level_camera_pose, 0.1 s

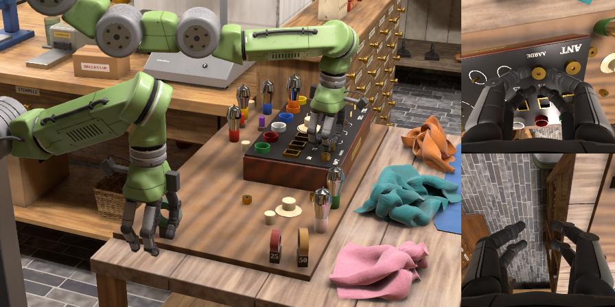R -136 669 1074, 0 100 0, 38 0 93, 40, tips 18 -28 146, 18 28 146, -18 28 146, -18 -28 146. L 218 718 1574, -6 100 4, -51 0 -86, 21, tips 18 19 147, 18 -18 146, -18 -11 146, -18 10 147. Base. Camera 821, 0 43 90, 100 0 0
R466667518500600500538500593040t500500500i500500500m500500500r500500500 L555680644494600504449500414021t500500500i500500500m500500500r500500500 B500500500

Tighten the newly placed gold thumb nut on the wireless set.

L555680644494600504449500414020i500500499m500505500r500495500
